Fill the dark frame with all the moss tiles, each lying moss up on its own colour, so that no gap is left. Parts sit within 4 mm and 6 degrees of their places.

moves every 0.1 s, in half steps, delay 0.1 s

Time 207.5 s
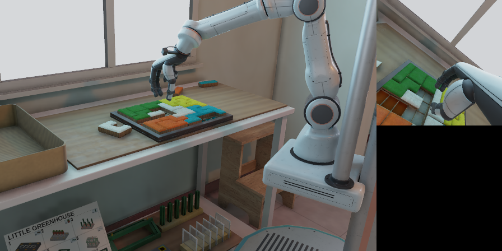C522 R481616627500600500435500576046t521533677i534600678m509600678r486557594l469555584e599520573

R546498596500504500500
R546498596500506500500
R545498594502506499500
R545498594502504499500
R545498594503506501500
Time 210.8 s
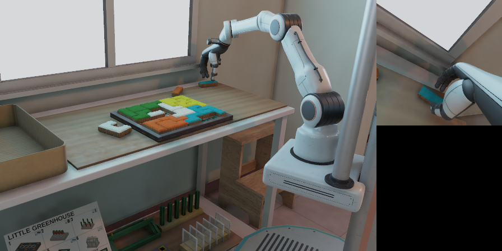C522 R533626744500600500450500587046t521533677i534600678m509600678r486557594l469555584e596545625

R501496497
hold
R501500497t500504500i500498500m500496500
R501510497t500506500i500496500m500494500
R499520498t500506500i500496500
R499524498t500505500i500496500m500494500
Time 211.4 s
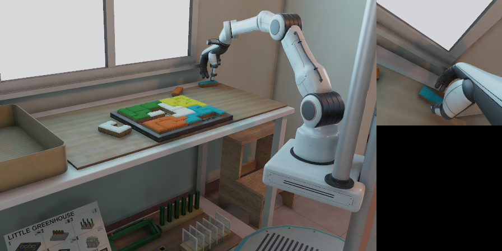C522 R533627743500600500450500587040t521536677i534598678m509597678r486557594l469555584e596545624

R501522497t500504500i500496500m500494500
R501514497t500504500i500496500m500494500
R501506497t500499500i500496500m500499499
Ri500499500
R501500497t501509498i499498499m500495498r500500499l501500499
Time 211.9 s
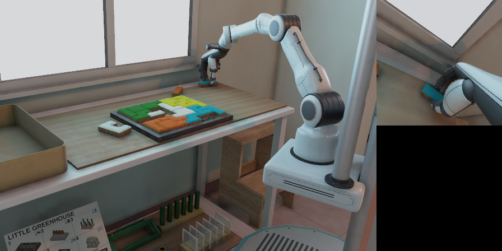C522 R533632744500600500450500587031t521539677i534592678m509591679r486557594l469555584e595545625

Rt502518496i499495499m499491498r500500496l501501496
R502496499t502523494i499492498m499489497
R501488497m499489496r500500496l501501496
R501474497i499490497r500500496l501501497
R499446498m500488495r500500496l501501497
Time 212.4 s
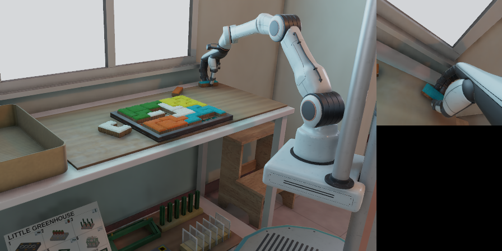C522 R533632743500600499450500587028t522542677i533592678m509590678r486557589l470556580e595545625

R500428500r500501496l500501497
R501440497r500501496l500501497
R501462497
R499482498t501521494i499491498m499489496r499501496l500501497
hold
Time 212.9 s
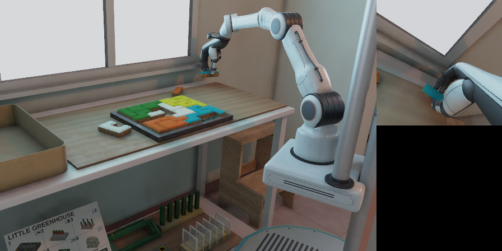C522 R533618743500600500450500587028t522541677i534591678m509590678r486558584l470558575e596543623

R501498497
Rr500502498l500501499
hold
hold
R500492483
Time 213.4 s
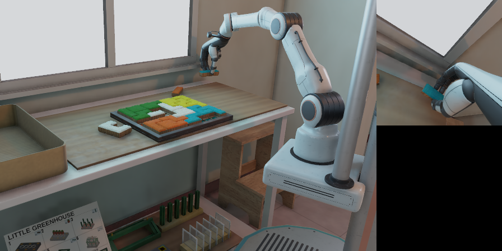C522 R533617744500600500450500587028t522541677i534592678m509590678r486560580l469560573e596543623

R499486464
R496486441502498499500
R496494424500496500500
R495498405500494500500
R496498392499494498500
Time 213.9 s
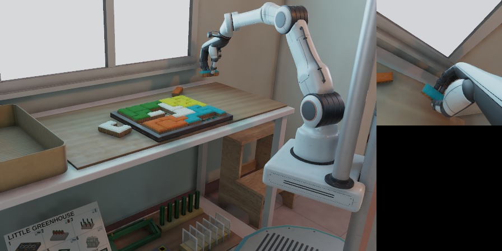C522 R532616732500600500449500586028t522541677i534592678m509590678r486560580l469560572e598535614

R495496388497496499500
R496498390497496499500
R496498392497494499500
R495498388497494499500
R494498391497494499500
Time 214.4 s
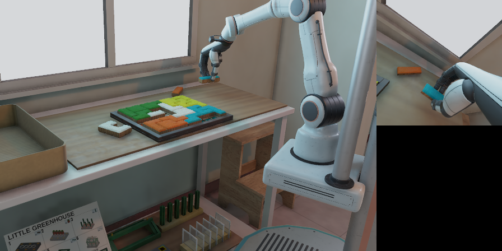C522 R531616703500600501445499583028t522541677i534592678m509590678r486560580l469560572e605522592

R493498389497494499500
R496498390497494499500
R496498390
R494498391496496500500
R493498389496494500500
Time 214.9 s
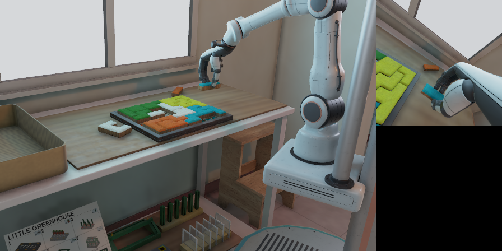C522 R530616673500600502441499581028t522541677i534591678m509590678r486560580l469560572e615517573

R494498391497494499500
R494498391497494499500
R494498391496494500500
R495498393496494500500
R492498391497494499500
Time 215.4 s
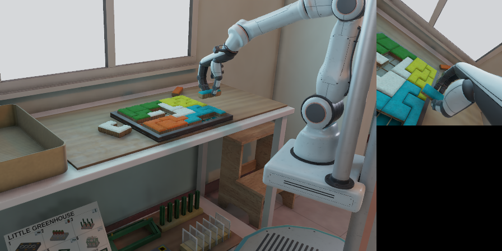C522 R528616642500600501437499578028t522541677i534591678m509590678r486560580l469560572e629517559

R492500391497496499500
R494506403496496500500
R496512418496496500500
R496516439
R495516461497498499500
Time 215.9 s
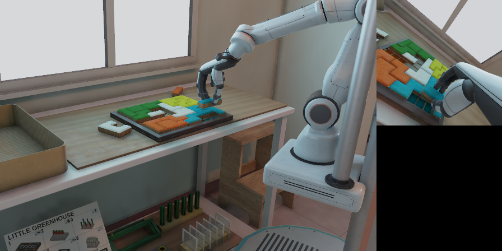C522 R527617615500600501434499575028t522541677i534591678m509590678r486560580l469560572e643520556

R496516480
R500516494
R500512500
R499506503
hold
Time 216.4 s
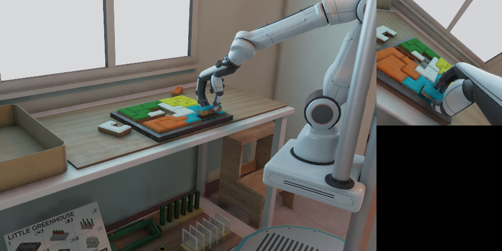C522 R527622610501600501433500575028t522541677i534591678m509590678r486560580l469560572e643520558

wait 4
R501500502
hold
hold
hold
R502502499500494500500t500520494i498490497m499489497r499501499
R502504499500492500500
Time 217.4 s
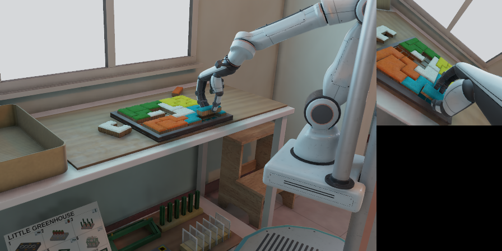C522 R527622610500600500433500575028t522541677i534591678m509590678r486560580l469560572e643519558

R503508501500494500500
R503510501
R500510500
R500508500
R500508500
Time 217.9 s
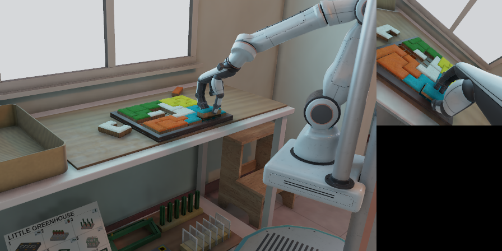C522 R527625610501600500430500572028t521541677i533591678m509590679r485561579l469560572e642519557

R501508502
hold
hold
R499500503
R497500503t501516496i499493498m500492497
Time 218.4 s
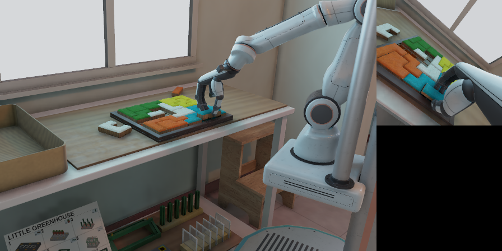C522 R527626610501600500430500572028t521541677i533591678m509590679r485561579l469560572e642519558

R497500503t500505499i500498499m500497499
R499498503t500499500i500501500m500501500
Rt500499500m500502500
Rt500499500i500502500m500502500
Rt500498500i500503500m500502500
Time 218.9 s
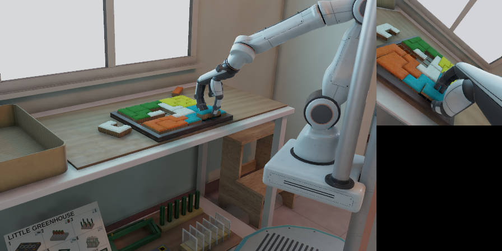C522 R526626611501600500430500572032t521539677i533593678m509592679r485561579l469560572e641519558

Rt500495500i500506500m500506500r500499502l500499502
Rm500506499l500500504
Rt501498500i500502500m500504499r500497508l500498505
Rr500498506l501497508
Rl501498505
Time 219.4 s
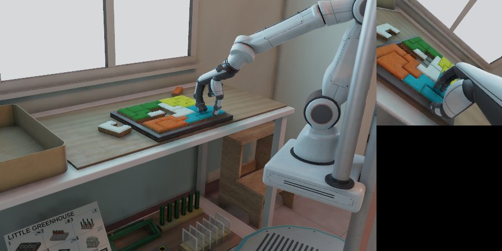C522 R526626611501600500430500572043t521534677i533598678m509598678r485558585l468558577e641519558

Rr500500503
Rr500500503l501500502
Rl501500502
Rr500500503l501500502
Rr500500503l501499502
R501488502r500500503
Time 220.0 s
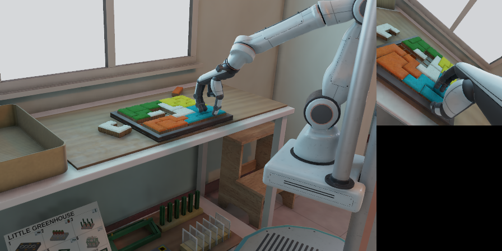C522 R526626611501600500430500572042t521535677i533598678m509598678r486558590l469557583e641519558

R501476502r500499502
R498462507498502501500
R495458515498506501500t500498500i501503500m500502500r500500501
R489466532500510500500t500492500i501508500m500508500
R484480547499514498500t500487500i500513500m500513500
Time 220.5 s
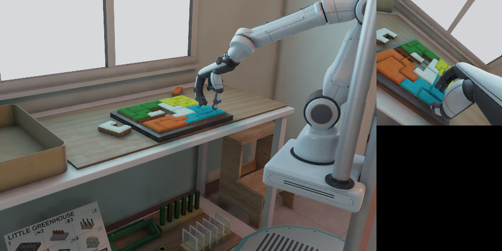C522 R526619612500600500432500573043t521535677i533598678m509598678r486557594l470556584e643519557

R478492564499520498500t500483500i500516500m500517500
R474498577502524499500t500482500i500517500m500517500
R473500584503526501500t500482500i500518500m500517500
R470500587503526501500t500482500i500518500m500517500
R471500584503526501500t500487500i500513500m500513500
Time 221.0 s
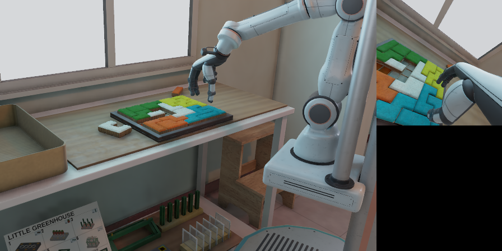C522 R519616630501600499447501585090t521511677i534622678m509622678r486557594l470556584e628517562

R471500584503526501500
R471498586503526501500
R470498587504528500500
R471498584504528499500
R471500584502526499500
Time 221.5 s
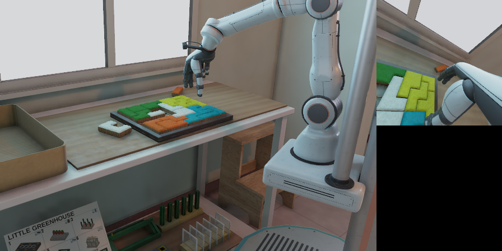C522 R511616653500600499470501595116t521498677i534635678m509635678r486557594l470556584e609518573

R471500584503526501500
R471498586504526500500
R471498584504526500500
R471500584503526501500
R471508584503526501500
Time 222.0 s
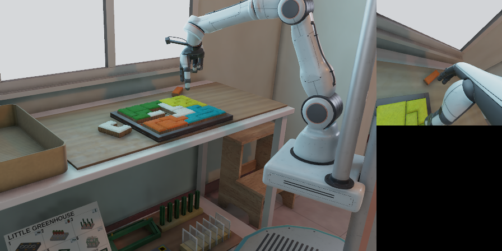C522 R502616677501600499494501600116t521498677i534635678m509635678r486557594l470556584e591525587

R473518579503524501500
R478524569503522501500
R480526559503520501500
R484526543503514501500
R492524529503508501500
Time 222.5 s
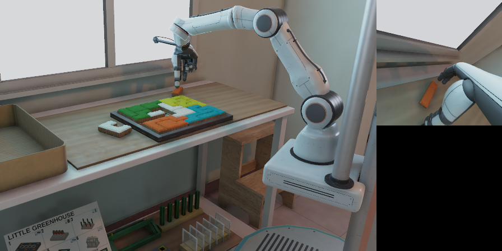C522 R495621697501600498517502599116t521498677i534635678m509635678r486557594l470556584e575540602

R497516514
R500510504
R500504500
hold
hold
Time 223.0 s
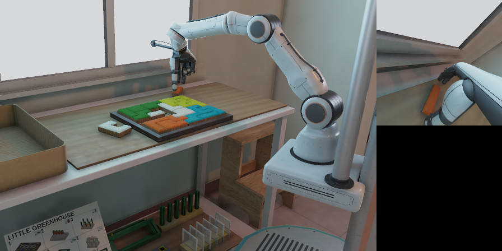C522 R493626702500600499520501598116t521498677i534635678m509635678r486557594l470556584e572544605

R501498497
hold
hold
R503496497
hold
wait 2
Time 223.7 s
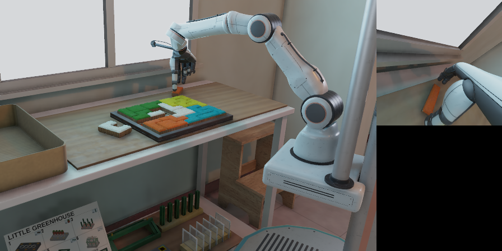C522 R493626701500600499520501598116t521498677i534635678m509635678r486557594l470556584e572543605

R500512500t500501500i500497500m500498500
R500526500t500503500i500495500m500496500
R502530499i500495500m500496500
R502522499t500503500i500495500m500495500
R502514499t500503500i500495500m500495500
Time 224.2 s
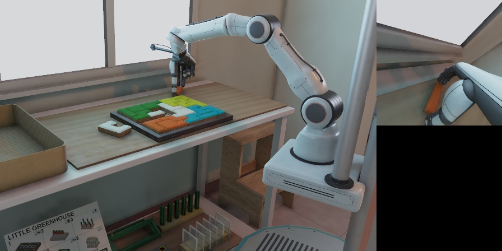C522 R493630701500600499520501598110t521500677i534631678m509632678r486557594l470556584e571544605

R502508499i500495500m500495500
Rt500502500i500495500m500495500
Rt500498500i500499500m500495500
Rm500495500
R501496497t500504500i500498500m500499499r500500499
